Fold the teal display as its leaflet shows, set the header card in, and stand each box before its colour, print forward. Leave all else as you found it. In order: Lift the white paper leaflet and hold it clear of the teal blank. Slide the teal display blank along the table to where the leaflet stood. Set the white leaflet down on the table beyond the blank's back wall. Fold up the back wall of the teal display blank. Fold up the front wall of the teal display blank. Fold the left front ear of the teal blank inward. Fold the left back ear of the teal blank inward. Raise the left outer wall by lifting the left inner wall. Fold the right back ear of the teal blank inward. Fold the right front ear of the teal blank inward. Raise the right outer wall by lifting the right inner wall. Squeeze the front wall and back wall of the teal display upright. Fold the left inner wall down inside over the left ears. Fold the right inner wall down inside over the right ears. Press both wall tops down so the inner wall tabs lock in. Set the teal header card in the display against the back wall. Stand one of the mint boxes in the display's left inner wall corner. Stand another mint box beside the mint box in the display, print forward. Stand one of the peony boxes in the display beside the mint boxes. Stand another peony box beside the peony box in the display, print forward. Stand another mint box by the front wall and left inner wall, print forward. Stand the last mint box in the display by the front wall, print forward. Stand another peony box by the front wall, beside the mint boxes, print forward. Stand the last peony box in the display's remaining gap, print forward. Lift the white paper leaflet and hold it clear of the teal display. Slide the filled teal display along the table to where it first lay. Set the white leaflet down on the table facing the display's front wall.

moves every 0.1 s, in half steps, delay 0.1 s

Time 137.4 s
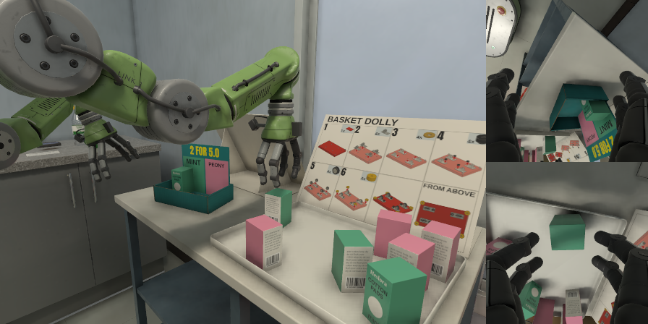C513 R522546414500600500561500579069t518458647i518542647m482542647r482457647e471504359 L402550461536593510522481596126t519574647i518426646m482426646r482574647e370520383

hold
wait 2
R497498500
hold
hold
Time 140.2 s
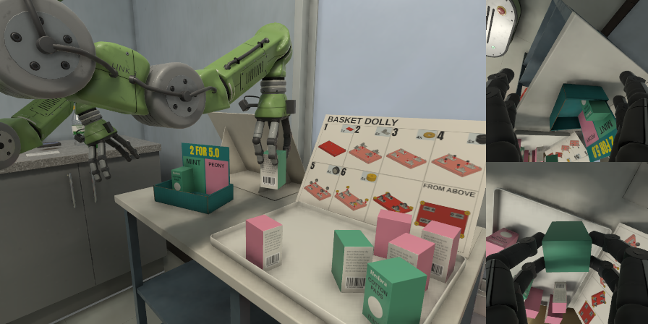C513 R515533418502600503533497594052t518467646i518534646m482534646r482466646e467497361 L402550461536593510522481596126t519574647i518426646m482426646r482574647e370520383

R429498541503408492500
R429500541503406490500
R428500539503404490500
R430498540503406490500
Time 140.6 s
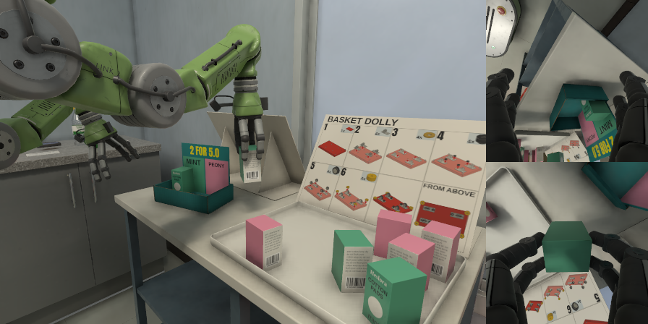C513 R500533428505600508463495593052t518467646i518534646m482534646r482466646e459498361 L402550461536593510522481596126t519574647i518426646m482426646r482574647e370520383

R431498541502406487500
R430500543502406484500
R431500545501408486500
R434500548499408484500
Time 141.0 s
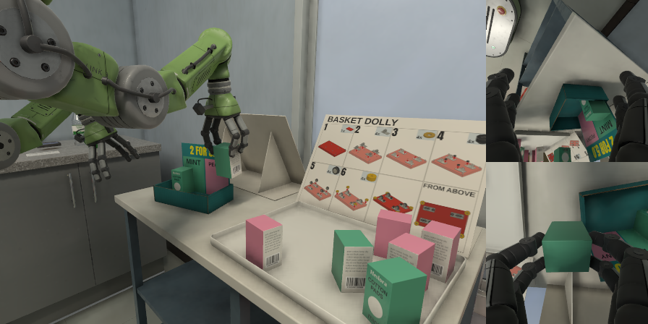C513 R484533437509599513411502545052t518467646i518534646m482534646r482466646e453498362 L402550461536593510522481596126t519574647i518426646m482426646r482574647e370520383

R438500549499408482500
R439502551500406480500
R439502551498406479500
R439504551498408476500
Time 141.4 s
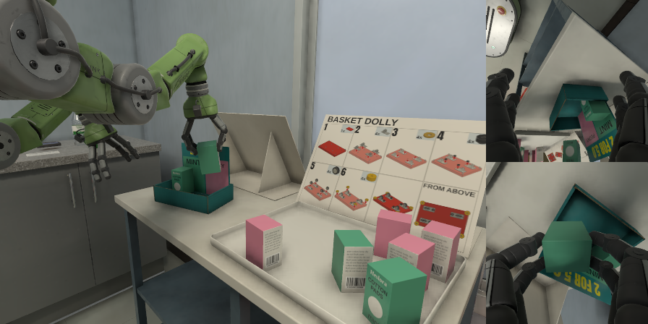C513 R471533449511598519404516475052t518467646i518534646m482534646r482466646e448497367 L401550461536593510522481596126t519574647i518426646m482426646r482574647e370520383

R441502551498412476500
R450500543497426480500
R463500529498444486500
R476500519500462490500
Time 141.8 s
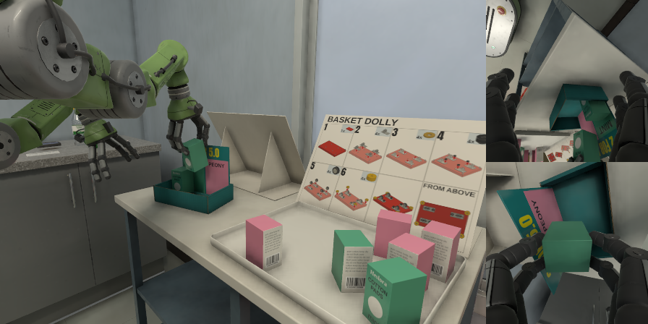C513 R459534460514596523439527425052t518467646i518534646m482534646r482466646e443494372 L401550461536593510522481596126t519574647i518426646m482426646r482574647e370520383

R487500510500478493500
R493498502500490497500
R498498499
Re500472490
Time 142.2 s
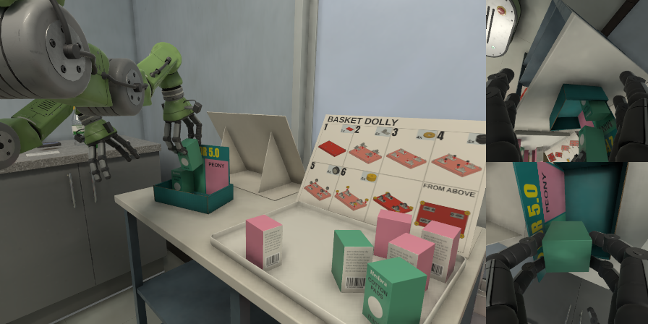C513 R456534463514596525453529417052t518467646i518534646m482534646r482466646e442494373 L401550461536593510522481596126t519574647i518426646m482426646r482574647e370520383

Re500474490
hold
hold
hold
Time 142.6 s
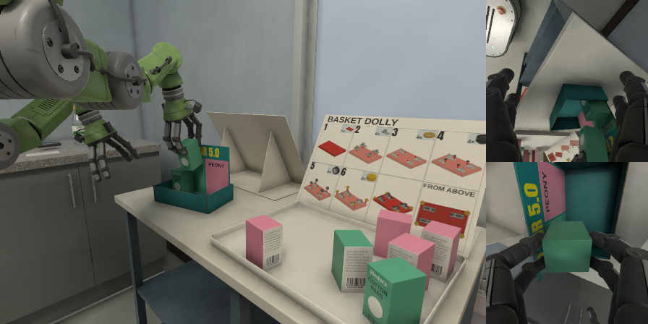C513 R456534463514596525452529417052t518467646i518534646m482534646r482466646e442491372 L401550461536593510522481596126t519574647i518426646m482426646r482574647e370520383

hold
R501498496
hold
R501498496
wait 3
R501522498501498498500e499506494
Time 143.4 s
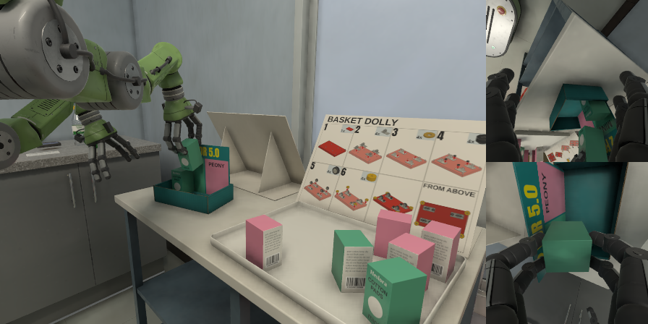C513 R456534463514596525452529417052t518467646i518534646m482534646r482466646e442491372 L401550461536593510522481596126t519574647i518426646m482426646r482574647e370520383

R502546497e500516490
R500558497e500520493
R500560500
R499560502
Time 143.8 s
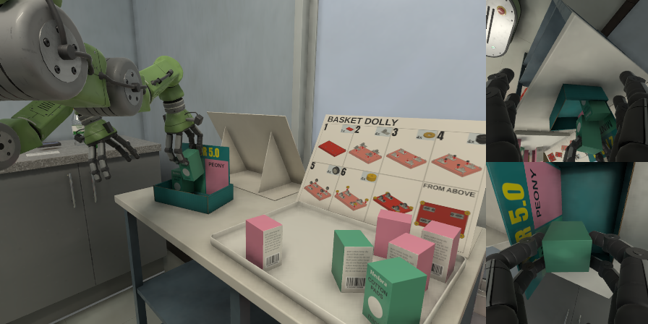C513 R457546463515596525453529416052t518467646i518534646m482534646r482466646e442495370 L401550461536593510522481596126t519574647i518426646m482426646r482574647e370521383

R498554503
R498542503
R498528499
R500514497
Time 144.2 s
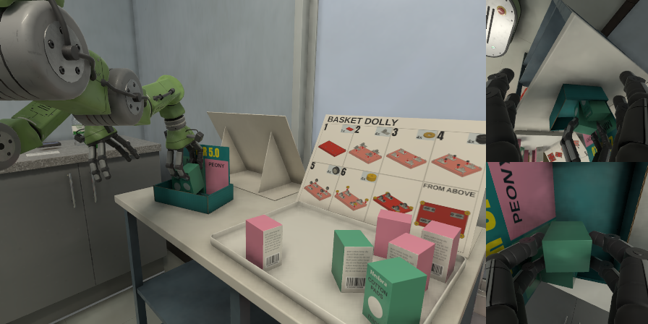C513 R456556464515596525453529417052t518467646i518534646m482534646r482466646e442499371 L401550461536593510522481596126t519574647i518426646m482426646r482574647e370521383

hold
hold
Rt500507498i500490498m500490498r500510498
R500500497t500502500i500496500m500497500r500503500
R500502497t500499500i500501500m500501500r500499500
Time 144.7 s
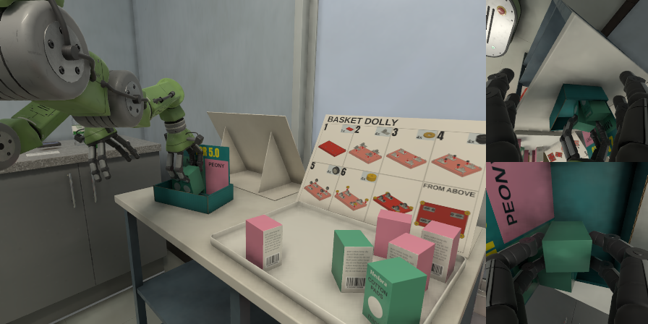C513 R456557464515596525453529417052t518466646i518535646m482534646r482466646e442499371 L401550461536593510522481596126t519574647i518426646m482426646r482574647e370521383

Rt500499500i500501500m500501500r500499500
R500500497t500498500i500502500m500502500r500499500
Rt500498500i500502500m500502500r500498500
R499498494t500495500i500505500m500505500r500495500
R498494493t500495500i500504500r500495500
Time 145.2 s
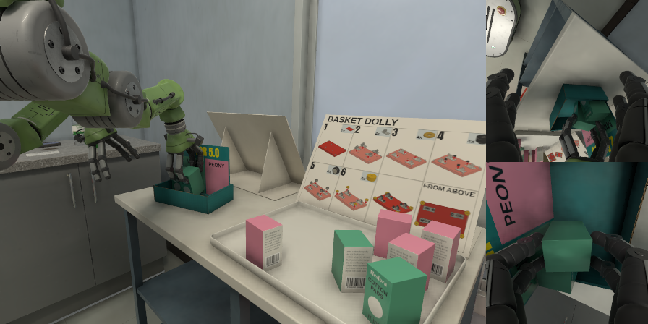C513 R456558464515596526453529417060t518462647i518538647m482538647r482463647e442499370 L401550461536593510522481596126t519574647i518426646m482426646r482574647e370521383

R498486493
R498476493
R496464492
R497458490
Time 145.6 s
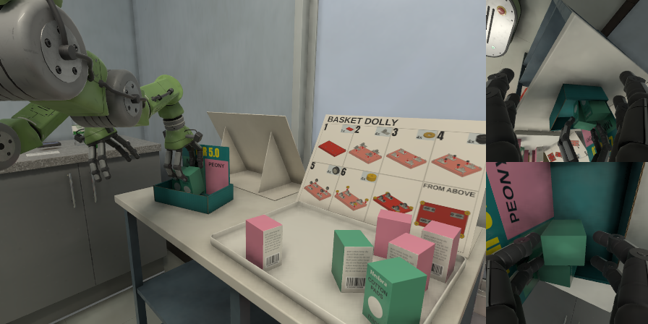C513 R455553463515596526453530417066t518459647i518541647m482541646r482459646e442498369 L401550461536593510522481596126t519574647i518426646m482426646r482574647e370521383

R496456489
R497460488
R507474480500508503500
R526490472502522507500
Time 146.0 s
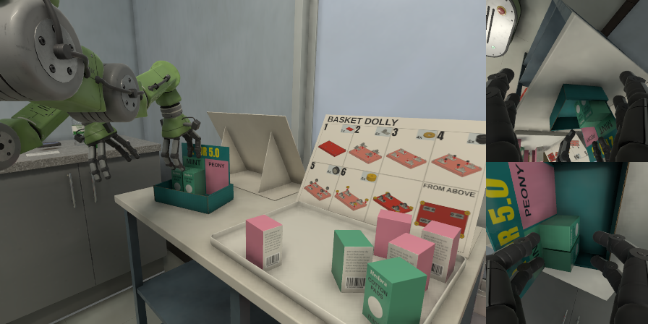C513 R455545460515596526451530418066t518459647i518541647m482541646r482459646e442497367 L401550461536593510522481596126t519574647i518426646m482426646r482574647e370521383

R551498456503542512500
R572496441502558517500
R588496426503570520500
R595496417504580521500
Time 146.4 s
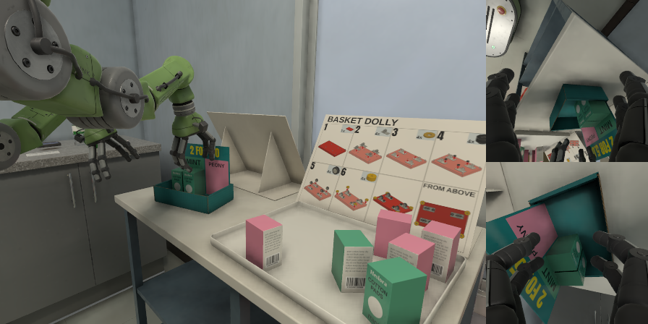C513 R470544448513597523419524446066t518459647i518541647m482541646r482459646e447499360 L401550461536593510522481596126t519574647i518426646m482426646r482574647e370521383

R596498412503584522500
R596498412504584521500
R596500409503584520500e521504463
R593502407501584518500e520500467
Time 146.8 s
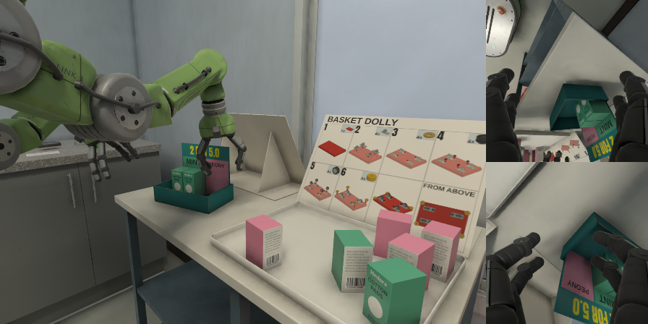C513 R491544429510598519401509506066t518459647i518541647m482541646r482459646e452502350 L402550461536593510522481596126t519574647i518426646m482426646r482574647e370520383

R591502406500584517500e520502473
R591502406498584516500e524504478
R593502407499584514500e529502484
R593502407499586514500e531498486
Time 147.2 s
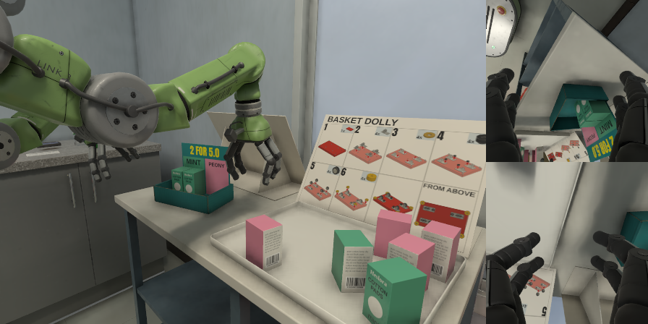C513 R511545408507599514423497564066t518459647i518541647m482541646r482459646e457503345 L402550461536593510522481596126t519574647i518426646m482426646r482574647e370521383

R593502407498586513500
R593502407496586512500
R590502407497584510500
R590502407498584509500
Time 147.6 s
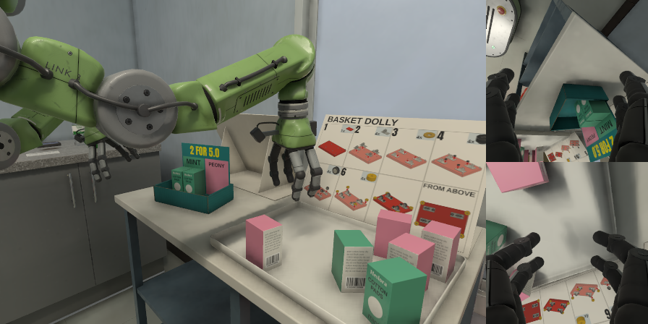C513 R532545388504599509479492597066t518459647i518541647m482541646r482459646e466502342 L402550461536593510522481596126t519574647i518426646m482426646r482574647e370521383

R590502407497584508500
R590500407494584508500
R589500409495584506500
R585500414495580504500
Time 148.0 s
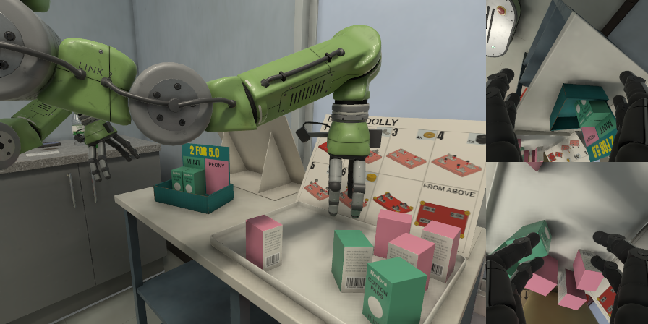C513 R552546368501600504543495590066t518459647i518541647m482541646r482459646e480500340 L402550461536593510522481596126t519574647i518426646m482426646r482574647e370521383

R569500429495564504500
R549498449496546502500
R531498468497530500500
R516498482498518499500
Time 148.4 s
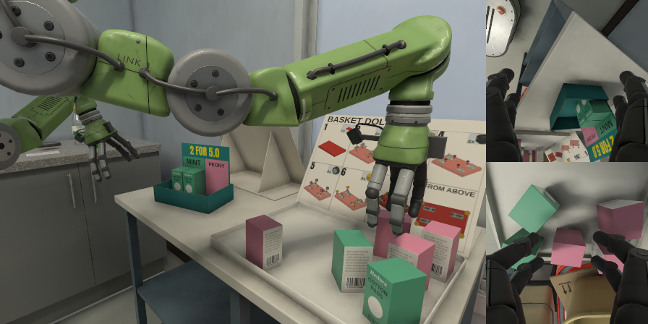C513 R564546355499600501574499567066t518459647i518541647m482541646r482459646e490497337 L402550460536593510522481596126t519574647i518426646m482426646r482574647e370521383

R511498486498514499500
R512498487498512499500
R512498487498512499500
R510498487498512499500
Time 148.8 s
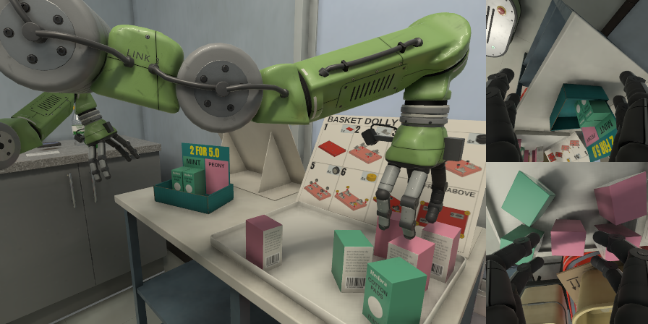C513 R567546352500600500580500559066t518459647i518541647m482541646r482459646e493496337 L402550460536593510522481596126t519574647i518426646m482426646r482574647e370521383

R506498492
R500498497500502500500
hold
hold
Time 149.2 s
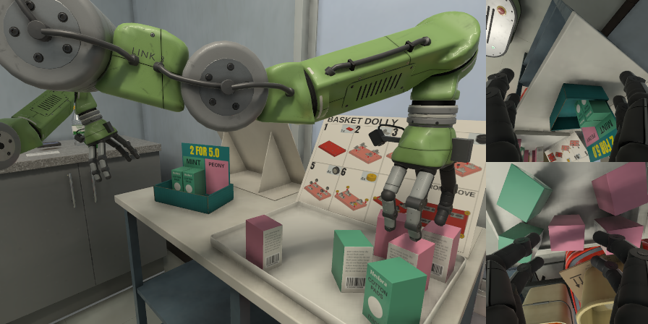C513 R568546351500600500582500557066t518459647i518541647m482541646r482459646e494496336 L402550460536593510522481596126t519574647i518426646m482426646r482574647e370521383

hold
hold
R497498500
R496498502e499492502 Le500502500
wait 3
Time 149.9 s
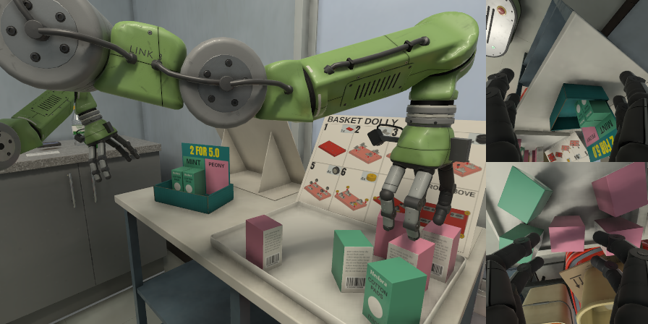C513 R568546352500600500582500557066t518459647i518541647m482541646r482459646e493495337 L402550460536593510522481596126t519574647i518426646m482426646r482574647e370521383

R500524500
R502548501
R500554503
R499544502
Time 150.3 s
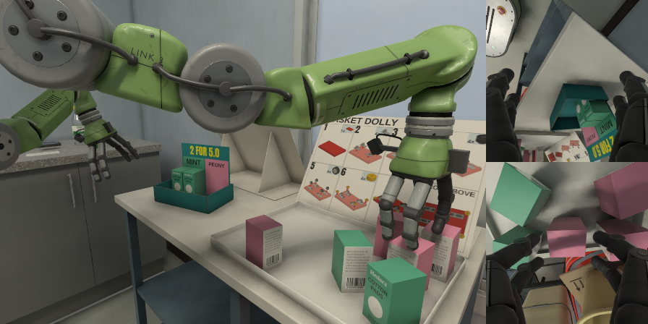C513 R568553352499600500582500557066t518459647i518541647m482541646r482459646e493498337 L402550460536593510522481596126t519574647i518426646m482426646r482574647e370521383

R497524500
R498504499
hold
hold
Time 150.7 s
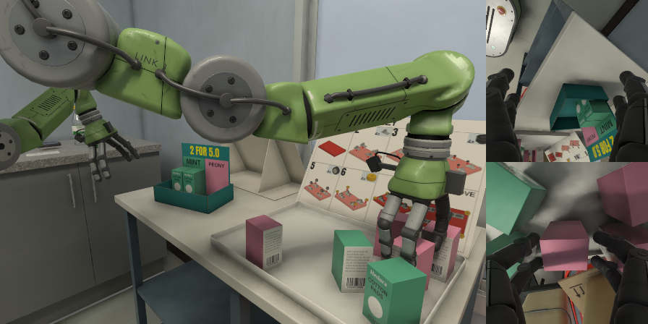C513 R569558352500600500582500557066t518459647i518541647m482541646r482459646e493499337 L402550460536593510522481596126t519574647i518426646m482426646r482574647e370521383

R497500500t500503500i500497500m500497500r500503500
R497502500t500505500i500495500m500495500r500505500
Rt500505500i500495500m500495500r500505500
Rt500505500i500495500m500495500r500505500
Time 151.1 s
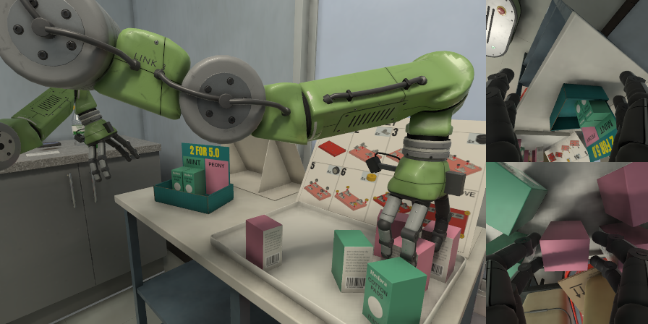C513 R568559352500600500582500557059t518462647i518538647m482538646r482462647e493500337 L402550460536593510522481596126t519574647i518426646m482426646r482574647e370521383

Rt500505500i500495500m500495500r500505500
Rt500501500i500499500m500495500r500505500
Rt500503499i500496499
Rt500506498i500490498m500491498r500509498
Rt500510498i500485497m500486497r500514497
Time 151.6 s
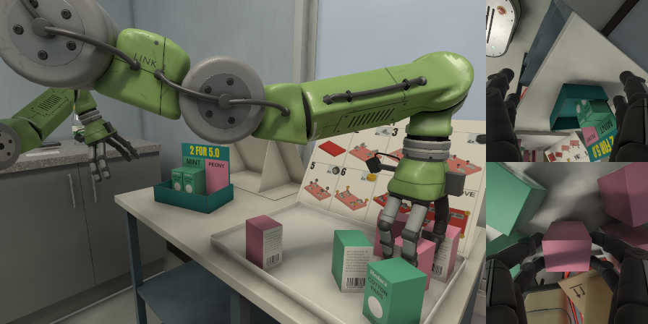C513 R568559352500600500582500557054t518465646i518535646m482535647r482465647e493500337 L402550460536593510522481596126t519574647i518426646m482426646r482574647e370521383

hold
R498494499
R498478499
R498456499
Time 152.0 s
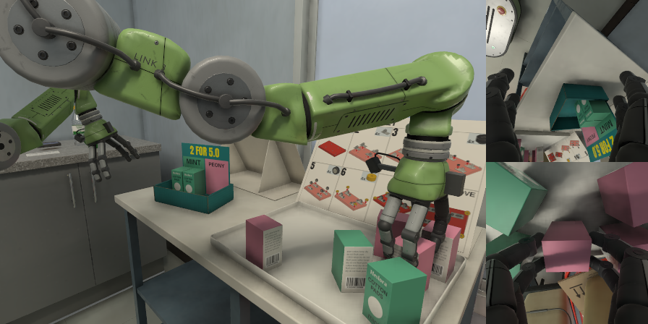C513 R568558352500600500582500557052t518466646i518534646m482534646r482466646e493499337 L402550460536593510522481596126t519574647i518426646m482426646r482574647e370521383

R498424499
R494402501500498500500
R488406509500492500500
R477424520501480498500
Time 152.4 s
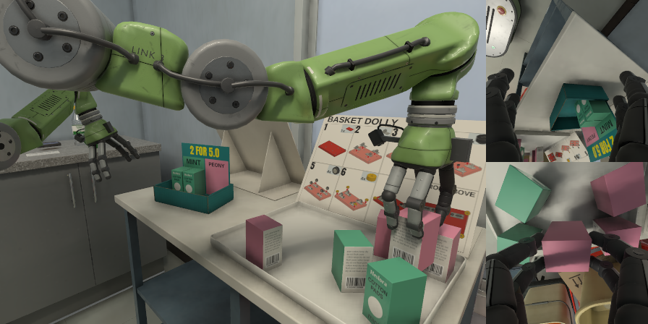C513 R568541352501600500581499558052t518466646i518534646m482534646r482466646e493492337 L402550460536593510522481596126t519574647i518426646m482426646r482574647e370521383

R461452535503464500500
R446474552503450500500
R431488568502434497500e447500517 Le500502500
R420496580504420495500e437504517 Le500504500
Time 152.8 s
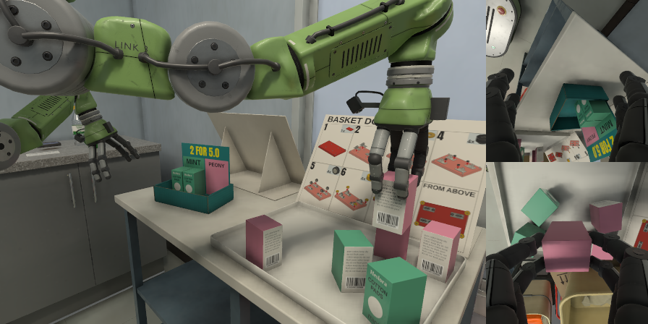C513 R559532361502600503560497580052t518466646i518534646m482534646r482466646e485491340 L402550460536593510522481596126t519574647i518426646m482426646r482574647e370521383

R412498584505414494500
R411498585503414492500
R409500587502412491500
R412500587502412491500
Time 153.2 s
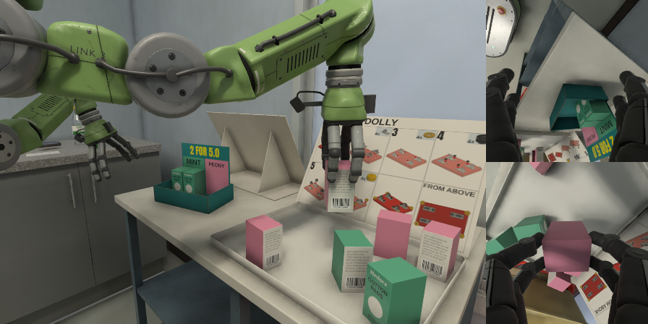C513 R540532380505600507499493600052t518466646i518534646m482534646r482466646e470493343 L402550461536593510522481596126t519574647i518426646m482426646r482574647e370521383

R412500587502414491500
R412500587503414490500
R413500585501414488500
R412498584501414486500
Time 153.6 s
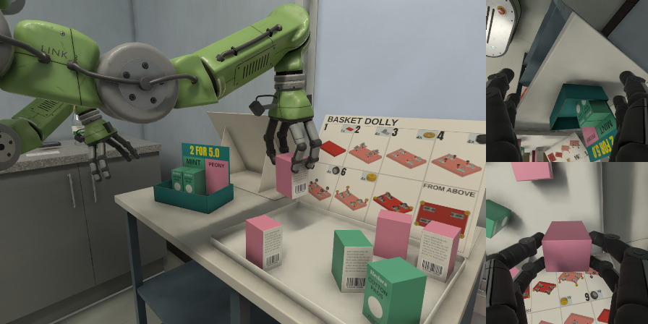C513 R521532400507599511436496577052t518466646i518534646m482534646r482466646e460495345 L402550461536593510522481596126t519574647i518426646m482426646r482574647e370521384

R411498585501414486500
R413498585501414486500
R413498585499416484500
R413500585499416482500
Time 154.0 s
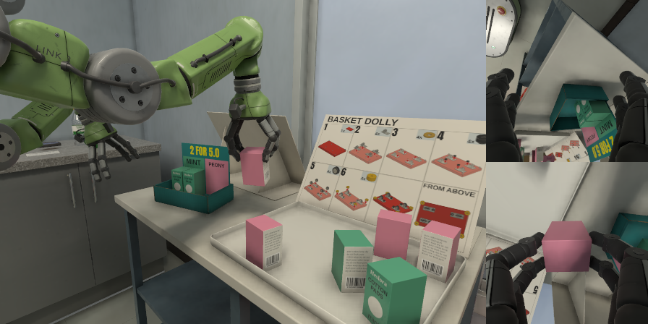C513 R502532419510598516403506522052t518466646i518534646m482534646r482466646e454495349 L402550461536593510522481596126t519574647i518426646m482426646r482574647e370521384

R413500585497414480500
R413500585497414480500
R415502586497416480500
R419504584498420479500
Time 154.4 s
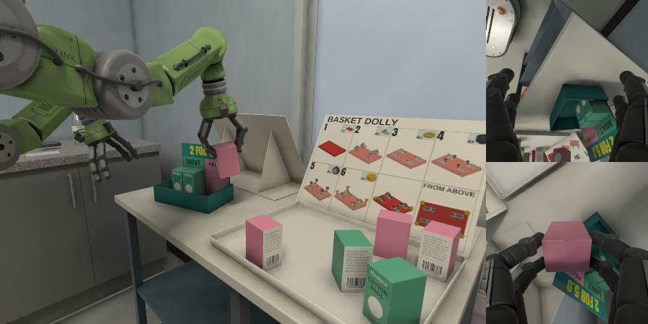C513 R483532439513597520412520457052t518466646i518534646m482534646r482466646e450494358 L402550461536593510522481596126t519574647i518426646m482426646r482574647e370521384

R431504575497430480500
R443502562498442483500
R461500541500460490500
R479500522501476496500
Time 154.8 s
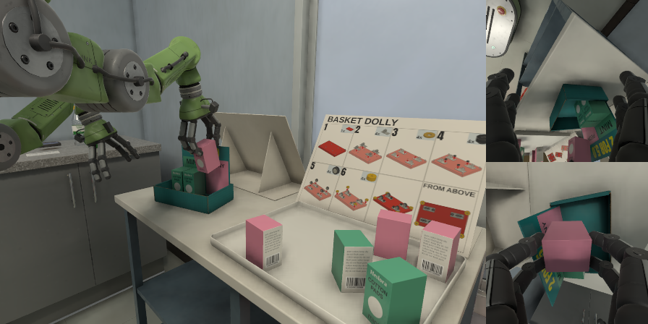C513 R468533455515596524447528420052t518466646i518534646m482534646r482466646e446492366 L401550461536593510522481596126t519574647i518426646m482426646r482574647e370521384

R492500507501490498500
hold
hold
hold
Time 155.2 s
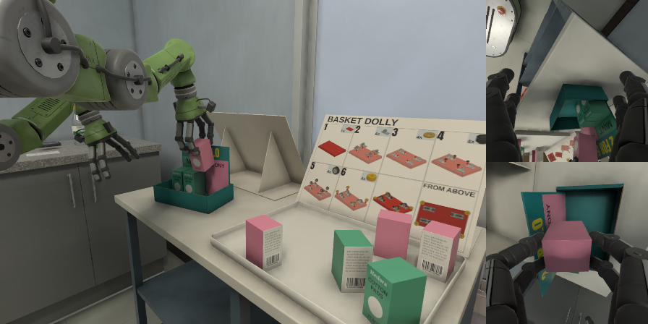C513 R466534457514596526453529417052t518466646i518534646m482534646r482466646e446491366 L401550461536593510522481596126t519574647i518426646m482426646r482574647e370521384

hold
hold
R502498497
R504498495
hold
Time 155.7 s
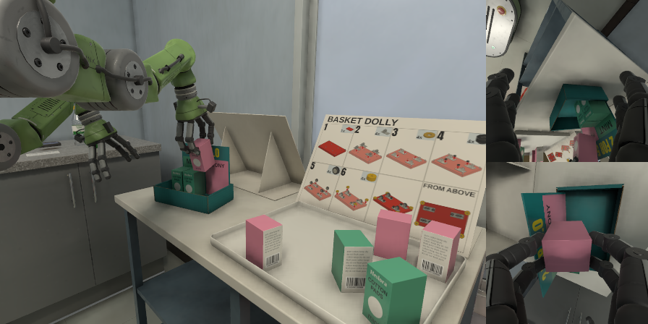C513 R467534457514596526453529417052t518466646i518534646m482534646r482466646e446492366 L401550461536593510522481596126t519574647i518426646m482426646r482574647e370521384

hold
hold
R500522497 Le501512506
R502548497500498497500
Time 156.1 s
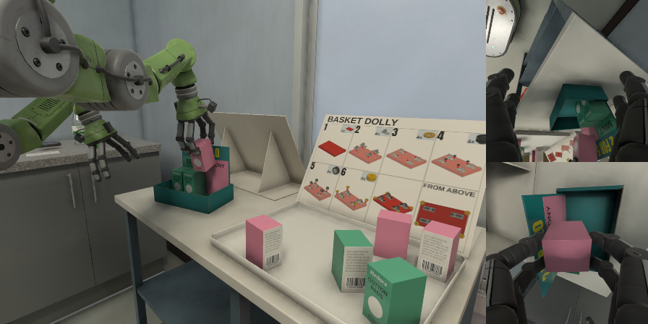C513 R467535457514596526453530417052t518466646i518534646m482534646r482466646e446493366 L401550461536593510522481596126t519574647i518426646m482426646r482574647e370522384

R501562498
R499562502
R499562502
R498554503
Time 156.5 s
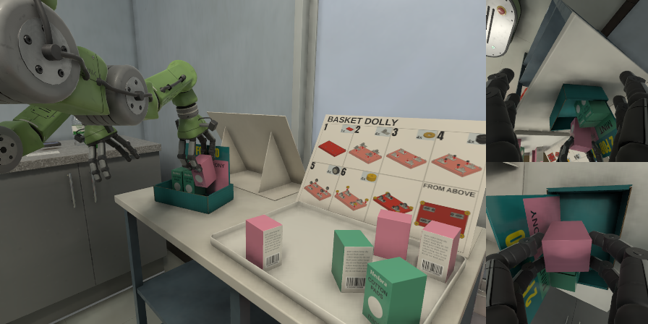C513 R467550457515596525454529416052t518466646i518534646m482534646r482466646e446499366 L401550461536593510522481596126t519574647i518426646m482426646r482574647e370523384

R497544500
R498530499
R500514500
hold
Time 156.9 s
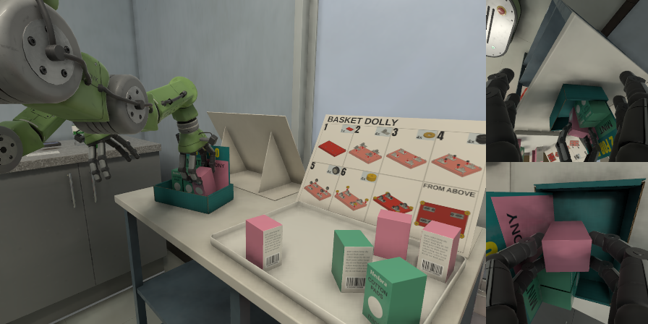C513 R467557458515596525454530416052t518466646i518534646m482534646r482466646e446501366 L401550461536593510522481596126t519574647i518426646m482426646r482574647e370523384

R500498497
hold
Rt500506499i500490498m500490498r500510498
R500500497t500502500i500497500m500497500r500503500
Rt500499500i500501500m500501500r500499500
R500500497t500499500i500501500m500501500r500499500
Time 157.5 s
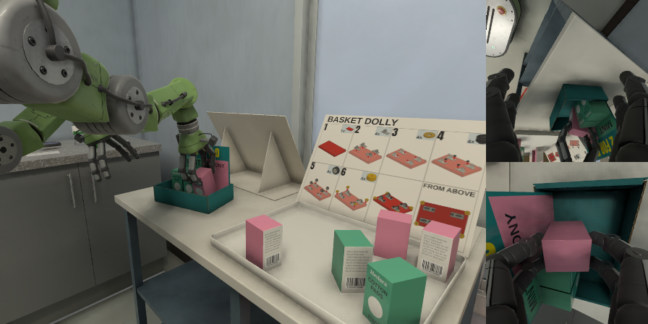C513 R467557458515596525454530416055t518465646i518536646m482535646r482465647e446501365 L401550461536593510522481596126t519574647i518426646m482426646r482574647e370523384

R500500497t500498500i500502500m500502500r500498500
R500502497t500498500i500502500m500502500r500498500
Rt500495500i500505500m500505500r500495500
R498498496t500494500i500506500m500506500r500494500
R498492493
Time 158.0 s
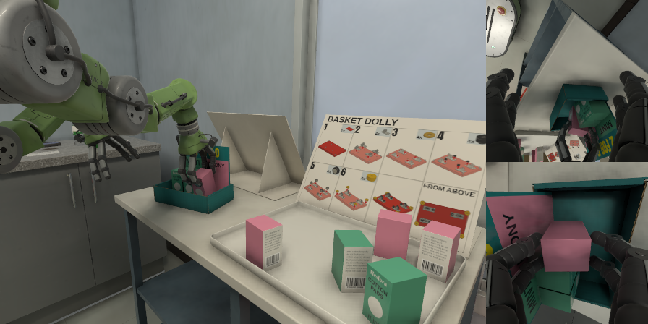C513 R467558458515596526454530416062t518461646i518539646m482539647r482462647e446502365 L401550461536593510522481596126t519574647i518426646m482426646r482574647e370523384

R498484493r500496500
R498476493r500497500
R496466492r500499500
R497460490
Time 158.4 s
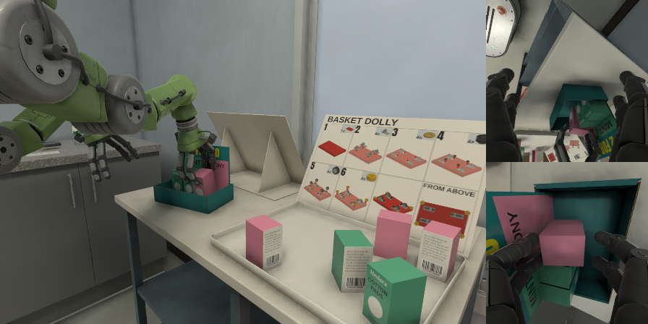C513 R466554457515595526454530417069t518458646i518542646m482542646r482457647e445501364 L401550461536593510522481596126t519574647i518426646m482426646r482574647e370523384

R496456489
R496458485500502500500
R508474479499512504500
R526490469501524508500
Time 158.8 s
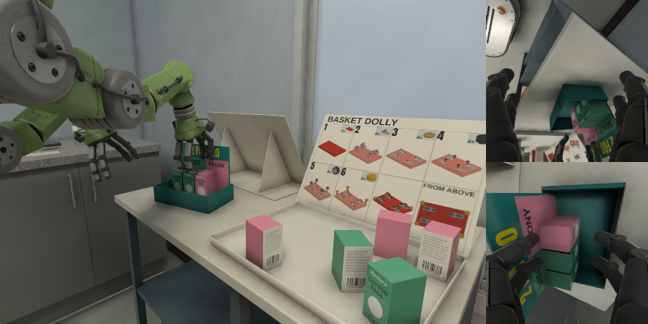C513 R466545454515595526452530417069t518458646i518542646m482542646r482457647e445499363 L401550461536593510522481596126t519574647i518426646m482426646r482574647e370523384

R549496452500540513500
R565496434500554517500
R571496416500564520500
R569498402500572520500
